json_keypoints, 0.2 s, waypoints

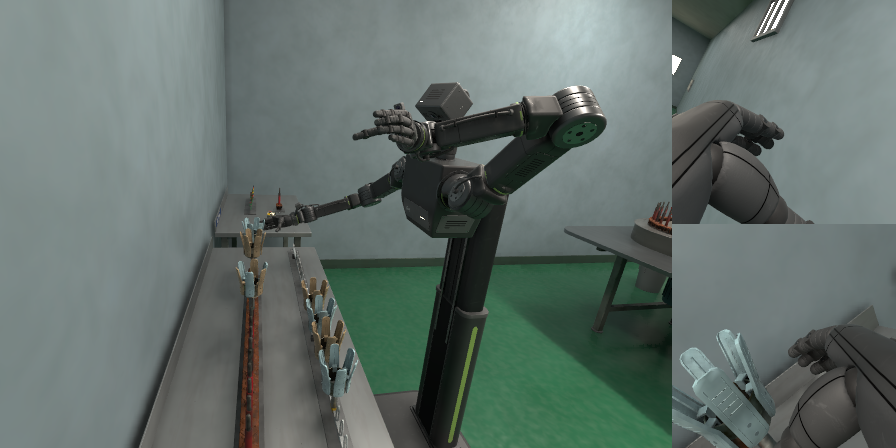R 592 -472 236, 69 63 -36, 67 -74 0, 81, tips 13 -17 100, 18 95 100, 4 96 102, -11 96 99, -24 93 82. L 449 419 732, 98 16 -15, 9 -91 -41, 81, tips 13 10 103, 18 -89 104, 3 -90 105, -11 -90 102, -24 -88 86. Base. Camera 643 1047 757, -22 -93 -31, -98 21 7
{"right": {"points": [509.0, -548.0, 278.6, 557.7, -435.1, 235.9, 625.5, -509.4, 235.4], "thumb": [12.9, -16.8, 99.8], "index": [18.0, 95.1, 100.5], "middle": [3.6, 95.9, 101.8], "ring": [-10.5, 95.8, 98.7], "little": [-23.8, 93.0, 82.2]}, "left": {"points": [331.5, 399.3, 749.7, 453.0, 373.0, 711.2, 444.1, 464.5, 752.0], "thumb": [12.7, 10.3, 103.3], "index": [17.7, -89.0, 104.3], "middle": [3.4, -89.5, 105.3], "ring": [-10.5, -90.1, 102.1], "little": [-23.6, -87.9, 85.7]}, "base": [0.0, 0.0, 0.000]}

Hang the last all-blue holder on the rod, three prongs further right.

{"right": {"points": [552.8, -525.3, 263.9, 601.8, -412.8, 220.6, 669.4, -487.4, 220.2], "thumb": [12.9, -18.1, 99.5], "index": [18.0, 95.8, 100.1], "middle": [2.7, 96.1, 101.6], "ring": [-10.4, 96.3, 99.2], "little": [-23.8, 93.0, 82.4]}, "left": {"points": [332.1, 399.6, 749.3, 453.6, 373.3, 711.0, 444.7, 464.8, 751.8]}, "base": [0.0, -0.6, 0.000]}
